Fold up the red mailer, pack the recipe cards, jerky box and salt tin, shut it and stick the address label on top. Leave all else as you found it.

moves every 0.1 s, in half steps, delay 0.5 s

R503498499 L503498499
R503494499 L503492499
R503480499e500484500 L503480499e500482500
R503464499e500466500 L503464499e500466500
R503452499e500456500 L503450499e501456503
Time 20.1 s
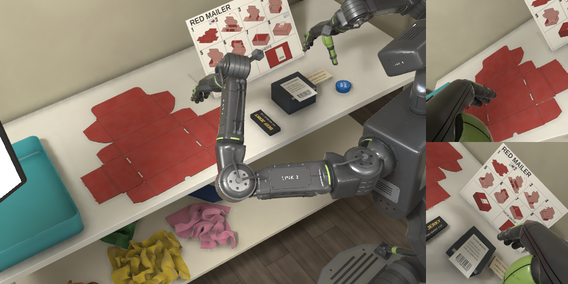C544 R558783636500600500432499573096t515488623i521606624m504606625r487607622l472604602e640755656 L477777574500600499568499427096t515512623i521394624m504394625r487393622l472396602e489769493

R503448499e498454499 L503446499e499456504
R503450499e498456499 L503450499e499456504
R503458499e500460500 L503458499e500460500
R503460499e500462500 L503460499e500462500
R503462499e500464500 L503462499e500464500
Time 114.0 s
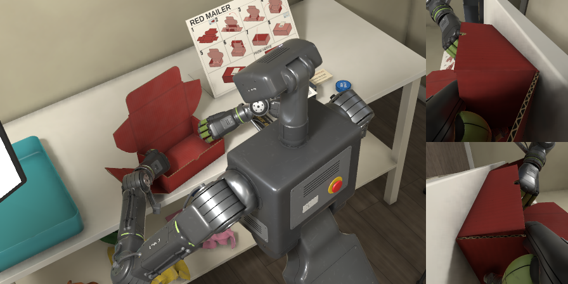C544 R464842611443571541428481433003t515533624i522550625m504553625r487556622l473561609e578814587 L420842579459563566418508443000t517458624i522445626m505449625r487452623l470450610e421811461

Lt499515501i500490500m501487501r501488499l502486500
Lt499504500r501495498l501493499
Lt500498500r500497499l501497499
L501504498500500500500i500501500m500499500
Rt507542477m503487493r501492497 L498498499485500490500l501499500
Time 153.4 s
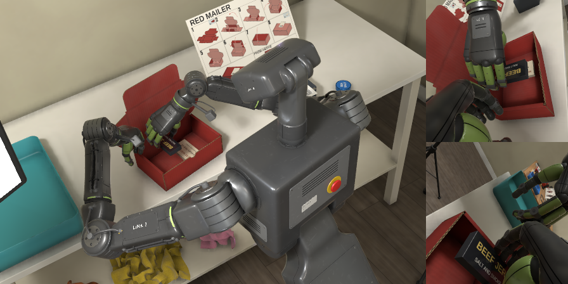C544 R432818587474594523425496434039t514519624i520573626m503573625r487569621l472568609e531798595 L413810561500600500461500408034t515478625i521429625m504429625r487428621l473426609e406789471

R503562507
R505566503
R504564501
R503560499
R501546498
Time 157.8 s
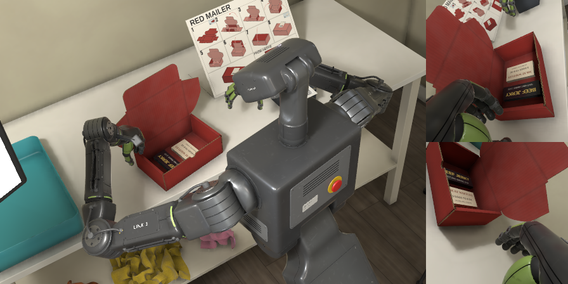C544 R502819626492598517402490516082t515498624i521595626m504595625r487596622l472595607e599794594 L413810561500600500461500408034t515478625i521429625m504429625r487428621l473426609e406789471

R598500552491534499500e533484469
R599502550494534498500e519526465
R603506551494534498500
R605508552492532497500
R605510552492528497500
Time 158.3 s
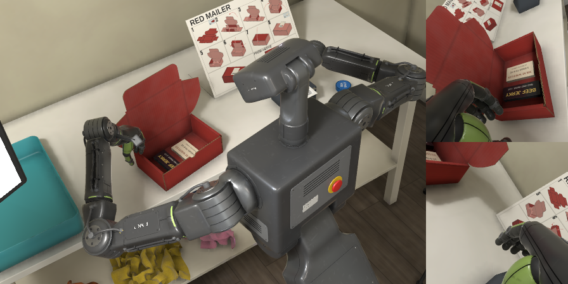C544 R530820641497599511413492549082t515498624i521595626m504595625r487596622l472595607e619776587 L413810561500600500461500408034t515478625i521429625m504429625r487428621l473426609e406790471

R602514553494524498500
R602518550496522499500
R599520550496520499500
R594520547497516498500
R576514537499512497500
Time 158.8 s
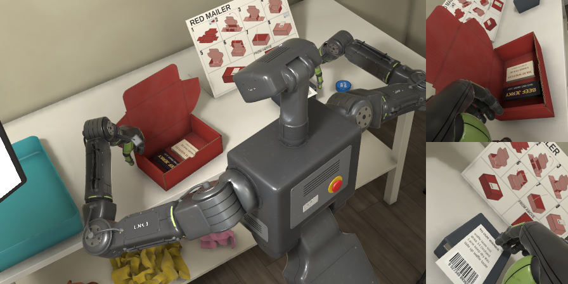C544 R557821656499600504431497573082t515498624i521595626m504595625r487596622l472595607e623782580 L413810561500600500461500408034t515478625i521429625m504429625r487428621l473426609e406789471

R555510526500508500500
R528504512500504500500
R509500501
hold
hold
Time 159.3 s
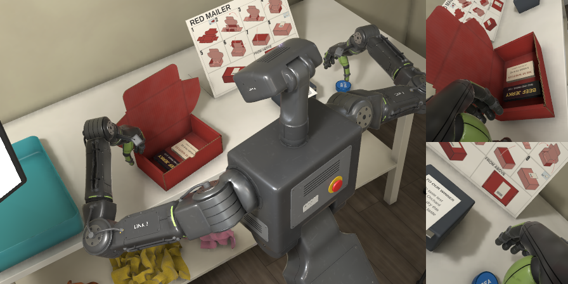C544 R583827670500600500445500583082t515498624i521595626m504595625r487596622l472595607e622783580 L413810561500600500461500408034t515478625i521429625m504429625r487428621l473426609e406789471

hold
hold
R498496496
R496496495
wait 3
R499520497e500500500
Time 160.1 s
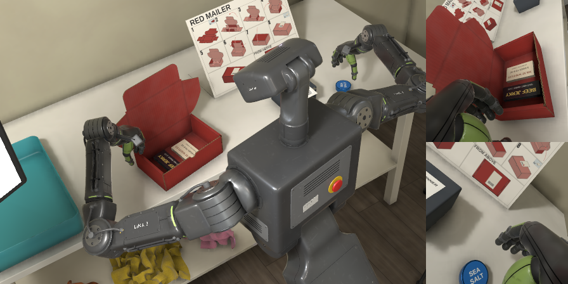C544 R586828672500600500446500584082t515498624i521595626m504595625r487596622l472595607e622783580 L413810561500600500461500408034t515478625i521429625m504429625r487428621l473426609e406789471

R498542496t500504500i500496500m500496500r500496500l500498501
R498548496t500507501i500498500m500499500
R499544497t500503500i500497500m500497500
R499538497t500508500i500497500m500498499
R499532497t500499500i500499500m500498500
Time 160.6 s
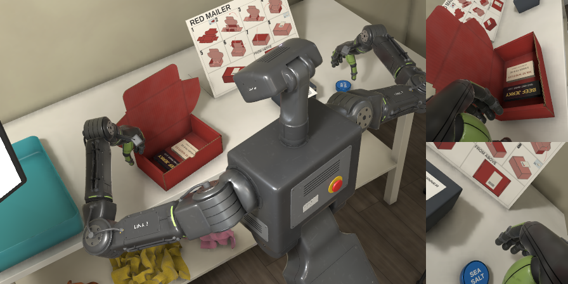C544 R586830672500600500446500584082t515498624i521595626m504595625r487596622l472595607e622783580 L413810561500600500461500408034t515478625i521429625m504429625r487428621l473426609e406789471

R499530497t500508500i500496500m500497500
R499526497t499497500i500501500m500500501
R499514497m500501500
hold
hold
